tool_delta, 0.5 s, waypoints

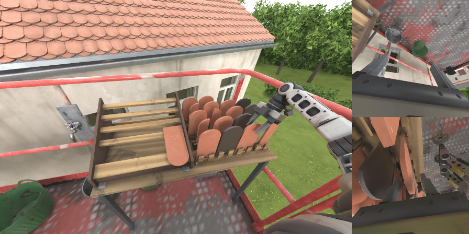R 390 399 434, -40 92 -8, 20 0 -98, 52. L -512 190 69, -33 93 18, -74 -13 -66, 110. Base. Head -21 37. Camera 591, 0 61 80, 100 0 0

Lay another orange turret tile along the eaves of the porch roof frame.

R500500500499500500456 L500500500 B500500500
